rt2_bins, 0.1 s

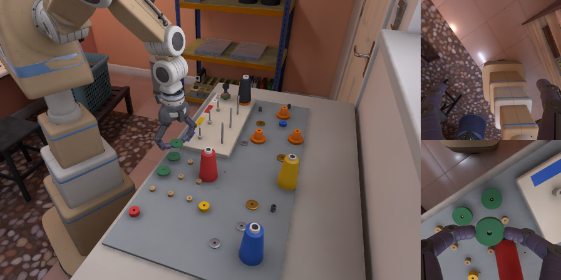R 164 -558 944, 0 -1 -100, 100 -6 0, 34, tips 0 -27 129, 0 23 130. L 454 134 1057, 0 0 -100, 0 -100 0, 126, tips 0 75 146, 0 -74 147. Base. Camera -207 -1146 1480, 52 61 -60, 76 -65 0

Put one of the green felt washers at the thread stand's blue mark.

0 144 134 132 127 128 133 217 128 128 128 128 128 128 128 128 128 128 128 128 0 128 128 128 128 128 128 128 128 128
